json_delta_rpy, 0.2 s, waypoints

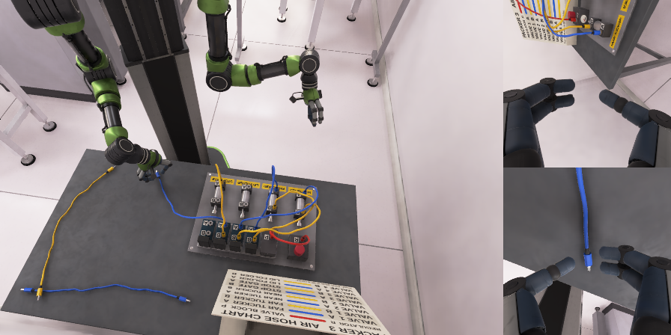R 259 -155 37, 0 0 -100, 8 -100 0, 30, tips 0 -24 129, 12 23 131, -12 24 130. L 384 480 216, 87 -17 -47, -44 21 -88, 31, tips 0 24 129, 12 -24 130, -12 -24 130. Base. Camera 925 -40 1073, -46 22 -86, 39 92 2

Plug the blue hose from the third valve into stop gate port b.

{"right": {"position": {"x": -0.2, "y": -0.3, "z": 0.1}, "rotation": {"roll": 0.0, "pitch": 0.2, "yaw": 0.4}, "grip": 0.25, "thumb": {"thumb_x": 0.0, "thumb_y": -0.1, "thumb_z": 0.5}, "index": {"index_x": 0.0, "index_y": 0.2, "index_z": 0.3}, "middle": {"middle_x": 0.0, "middle_y": -0.7, "middle_z": -0.5}}, "left": {"position": {"x": -0.1, "y": 0.0, "z": 0.1}, "rotation": {"roll": 0.0, "pitch": -0.1, "yaw": 0.0}, "grip": 0.25, "thumb": {"thumb_x": 0.0, "thumb_y": 0.1, "thumb_z": 0.2}, "index": {"index_x": 0.0, "index_y": -0.3, "index_z": 0.1}, "middle": {"middle_x": 0.0, "middle_y": -0.3, "middle_z": 0.1}}, "base": {"forward": 0.1, "left": 0.0, "turn_left": 0.0}}
